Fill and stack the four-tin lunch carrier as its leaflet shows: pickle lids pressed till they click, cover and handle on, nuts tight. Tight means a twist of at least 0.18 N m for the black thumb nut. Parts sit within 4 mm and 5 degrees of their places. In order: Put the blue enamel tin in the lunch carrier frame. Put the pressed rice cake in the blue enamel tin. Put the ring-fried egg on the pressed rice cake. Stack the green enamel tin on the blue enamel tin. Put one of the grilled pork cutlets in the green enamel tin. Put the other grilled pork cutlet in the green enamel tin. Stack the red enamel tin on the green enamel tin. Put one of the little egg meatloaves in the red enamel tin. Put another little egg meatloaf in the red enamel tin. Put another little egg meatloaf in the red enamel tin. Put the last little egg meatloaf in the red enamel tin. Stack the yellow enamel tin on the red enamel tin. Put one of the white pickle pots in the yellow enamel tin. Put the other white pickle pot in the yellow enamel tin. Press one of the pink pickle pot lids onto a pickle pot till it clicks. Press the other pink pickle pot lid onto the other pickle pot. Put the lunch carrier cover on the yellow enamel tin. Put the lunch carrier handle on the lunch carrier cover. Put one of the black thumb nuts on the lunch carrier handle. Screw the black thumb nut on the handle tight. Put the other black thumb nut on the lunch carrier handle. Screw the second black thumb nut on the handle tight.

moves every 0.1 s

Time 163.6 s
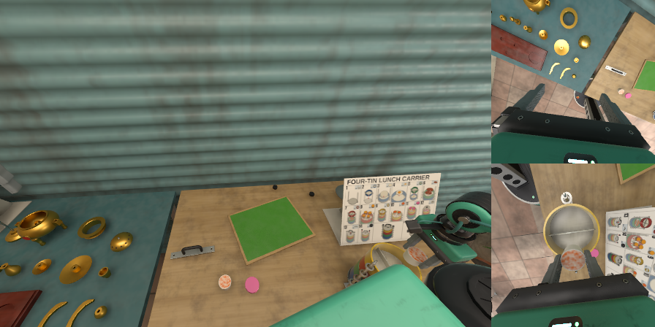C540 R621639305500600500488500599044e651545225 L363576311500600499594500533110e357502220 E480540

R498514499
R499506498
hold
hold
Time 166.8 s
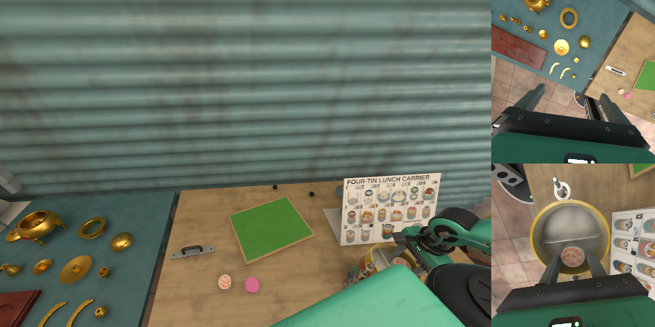C540 R621652305499600499488501599051e654548234 L363576311500600499594500533110e357502219 E480540

R499470499e496496484
R497462499e495497482
R493456501500500501500e495495485
R482458504e499497493
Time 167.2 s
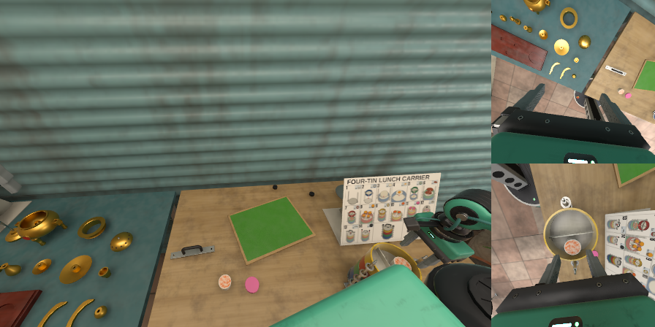C540 R619634306499600499488501599051e651545226 L363576311500600499594500533110e357502220 E480540

R469467507500500502511
R457484510500501503500
R448501512500501503500
R446513513500501503500e509515556
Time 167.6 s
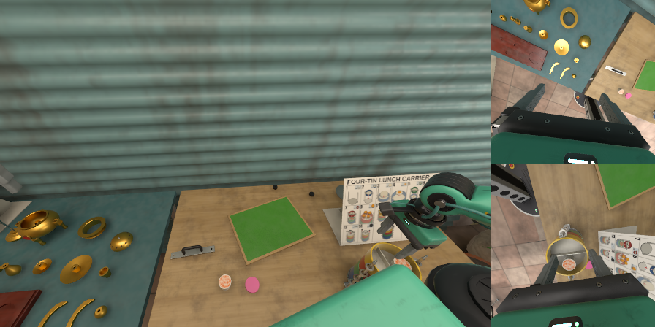C540 R599630311495600499489500599062e654547237 L363576311500600499594500533110e357503220 E480540

R445520513500501503500e507518563
R446523511500500503500e502519567
R446523509500500503500
R445522507500501503500
